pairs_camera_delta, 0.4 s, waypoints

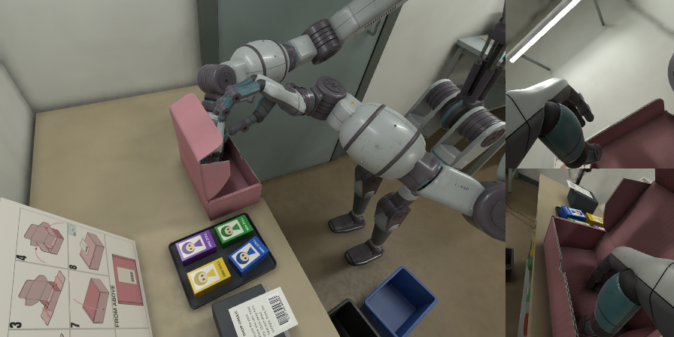R -114 -7 866, -7 67 74, -19 72 -66, 56, tips 21 20 153, 30 96 154, 5 96 154. L -51 -108 633, -80 59 3, 36 44 82, 44, tips 21 -26 153, 29 -90 154, 6 -90 154. Base. Camera 1474, 7 -66 -75

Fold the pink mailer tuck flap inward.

R: position x=+0 y=+5 z=+7 rotation rx=-0.9 ry=+0.0 rz=+0.0 grip=+1 thumb thumb_x=+0 thumb_y=+0 thumb_z=+0 index index_x=+0 index_y=+0 index_z=+0 | L: position x=-1 y=+1 z=-1 grip=+1 thumb thumb_x=+0 thumb_y=+0 thumb_z=+0 index index_x=+0 index_y=+0 index_z=+0 middle middle_x=+0 middle_y=-1 middle_z=+0 | base forward=+0 left=+0 turn_left=+0.0
